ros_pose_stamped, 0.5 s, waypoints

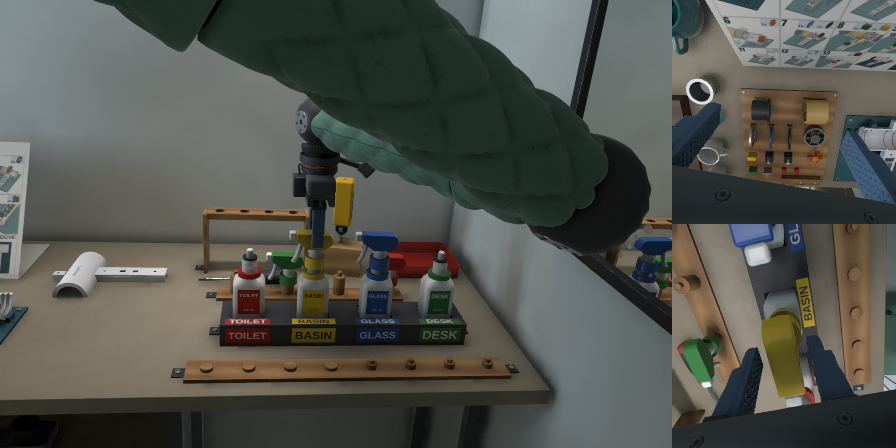R 691 -384 1001, 0 -1 -100, -98 -20 1, 42. L 717 569 1107, 0 0 -100, 0 -100 0, 110. Base. Camera -257 -467 1383, 93 5 -35, 8 -99 7
right_pose: {position: {x: 0.6911, y: -0.3837, z: 1.0005}, orientation: {x: 0.776, y: -0.631, z: 0.000, w: 0.004}}
right_gripper: {position: 0.0418}
left_pose: {position: {x: 0.7167, y: 0.5693, z: 1.1069}, orientation: {x: 1.000, y: 0.000, z: -0.001, w: 0.001}}
left_gripper: {position: 0.1100}
base: {forward: 0.0000, left: 0.0000, turn_left: 0.000}

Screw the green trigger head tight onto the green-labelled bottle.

right_pose: {position: {x: 0.6912, y: -0.3831, z: 1.0307}, orientation: {x: 0.958, y: -0.288, z: 0.001, w: 0.001}}
left_pose: {position: {x: 0.7166, y: 0.5692, z: 1.1071}, orientation: {x: 1.000, y: 0.000, z: -0.002, w: 0.001}}
